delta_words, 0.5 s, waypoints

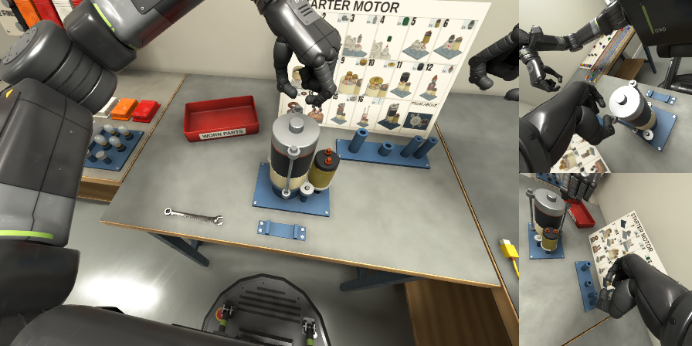R 344 204 265, 0 100 0, -63 0 78, 8, tips 17 30 106, 18 64 108, 6 43 74, -10 41 66, -21 39 60. L 65 226 287, 9 99 -8, -74 12 66, 7, tips 18 -31 106, 18 -64 107, 6 -43 74, -10 -40 66, -22 -39 58. Base. Camera 1266, -2 84 54, 100 3 0

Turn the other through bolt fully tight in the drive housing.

R right 0 open 1t500500500i500500500m500500500r500500500l500500499 L left 5 up 10 near 23 ccw 21 open 1t500500500i500500500m500500500r500500500l500500501
